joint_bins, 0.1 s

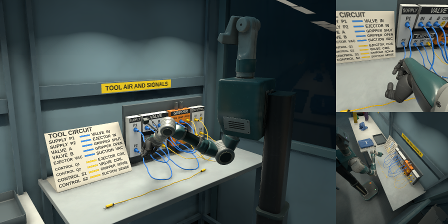R joints 21 -2 -46 106 -17 -94 97, 508 110 167, 27 46 -85, 74 -66 -13, 15, tips 17 26 107, 17 68 108, 6 44 74, -10 40 66, -21 39 59. Torso joints 853. Base. Camera -340 1050 661, 58 -79 -21, -81 -59 1

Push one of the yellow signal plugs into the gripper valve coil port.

134 127 115 114 134 141 129 40 128 128 128 128 128 128 128 128 128 128 128 128 128 128 128 128 128 128 128
